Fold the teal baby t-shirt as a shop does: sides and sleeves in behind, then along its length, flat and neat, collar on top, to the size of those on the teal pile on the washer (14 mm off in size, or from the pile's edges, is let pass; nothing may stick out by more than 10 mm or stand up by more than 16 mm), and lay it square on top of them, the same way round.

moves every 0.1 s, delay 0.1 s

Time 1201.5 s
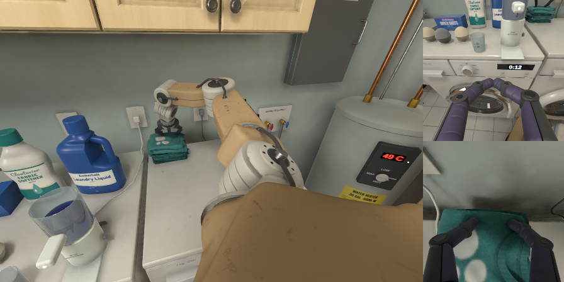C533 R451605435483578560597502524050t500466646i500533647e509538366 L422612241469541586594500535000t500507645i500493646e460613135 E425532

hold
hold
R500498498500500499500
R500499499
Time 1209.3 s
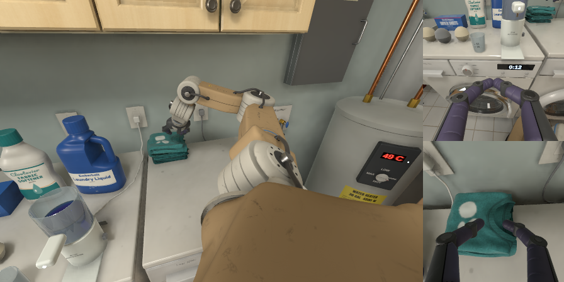C533 R462595418472572563596517524030t500476646i500523646e534546366 L422612241469541586594500535000t500507645i500493646e460613135 E425532

B493515500
B487528500
Li500503498 B484536500
B483538500
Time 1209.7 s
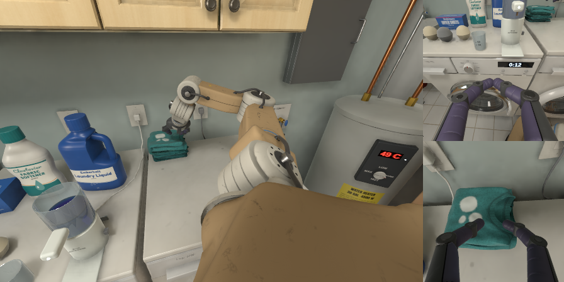C533 R462595417472573563596517524030t500476646i500523646e535546362 L422612240469541585594500535000t500507645i500493646e461612131 E425532

B486531500
Li500503499 B491518500
hold
hold
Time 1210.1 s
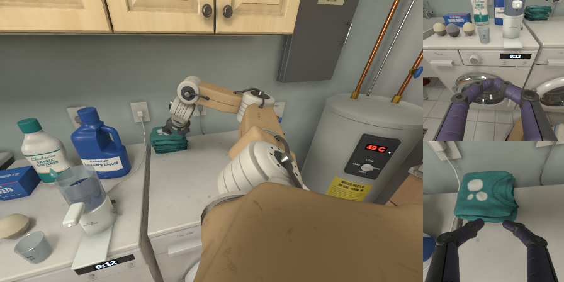C532 R462594419472572563596516524030t500476646i500523646e534546368 L422612242469541586594500535000t500507645i500493646e459613137 E425532

hold
hold
hold
hold
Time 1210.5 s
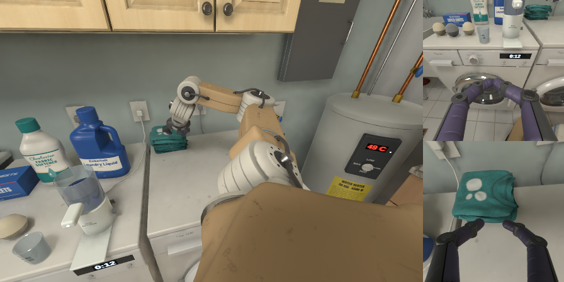C533 R462595418472573563596517524030t500476646i500523646e534546366 L422612241469541586594500535000t500507645i500493646e460613135 E425532

hold
hold
hold
R501498498
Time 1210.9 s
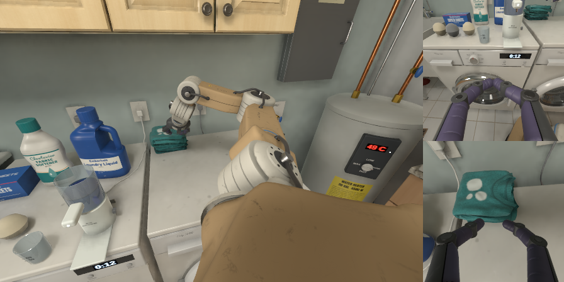C533 R462595418472573563596517524030t500476646i500523646e534546366 L422612241469541586594500535000t500507645i500493646e460613135 E425532

R501498498501500500500t500498500i500502500
R500501497503500499500
R499503495506500499500t500496500i500504500
R498503494507501499500
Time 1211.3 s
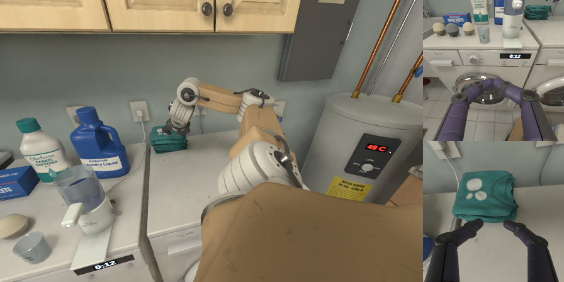C533 R462596418472571565596515525033t500475646i500525647e534547366 L422612241469541586594500535000t500507645i500493646e460613135 E425532

R498503494507501499500t500496500i500504500
R497504495507500499500 Li500504498
R498505496507500499500t500497500i500503500
R499505496507501499500
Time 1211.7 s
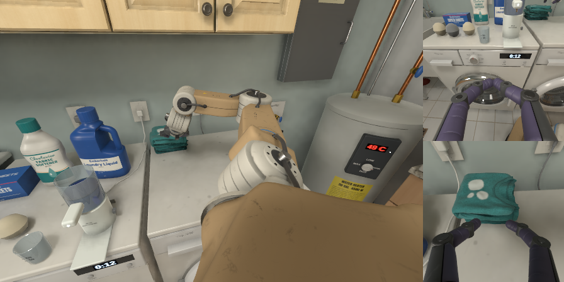C533 R461598416474564573596510525043t500470646i500529647e532546366 L422612241469541586594500535000t500507645i500493646e460613135 E425532

R498505496506500499500t500497500i500503500 Li500504499
R497505497506500499500t500498500
R498506498506500499500t500498500i500503500
R498506498506500500500
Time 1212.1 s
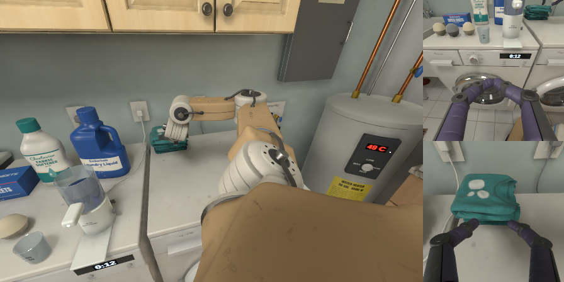C533 R460601416475557578596506526048t500467646i500532647e530546367 L422612241469541586594500535000t500507645i500493646e460613135 E425532

R498506499505500499500t500498500i500502500
R497506499505501499500
R497507499506501499500t500498500i500502500
R497507499506500500500t500498500i500502500
